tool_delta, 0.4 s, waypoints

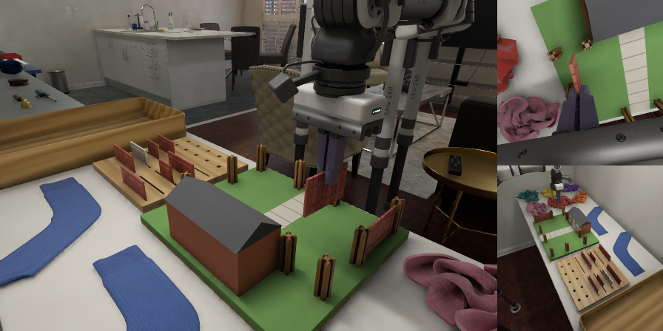R 114 210 406, 0 100 0, -63 -1 78, 3. Base. Camera 406, 0 43 90, 100 0 0

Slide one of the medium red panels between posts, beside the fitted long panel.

R491459535501499492497 B500500500
